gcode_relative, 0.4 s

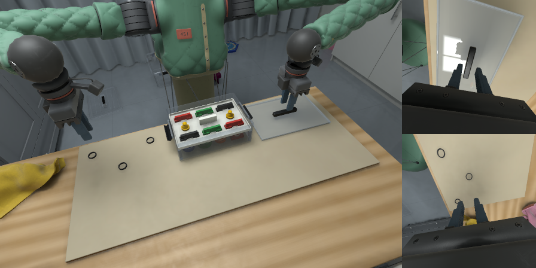R 671 -381 183, 0 0 -100, 100 9 0, 24. L 594 242 68, 0 0 -100, 100 6 0, 30. Camera 1120 -127 587, -66 7 -74, 19 98 -8

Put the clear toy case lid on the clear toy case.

T1 G91 G1 X0.4 Y0.3 Z-0.2
T2 G91 G1 X0.1 Y-0.2 Z-26.2
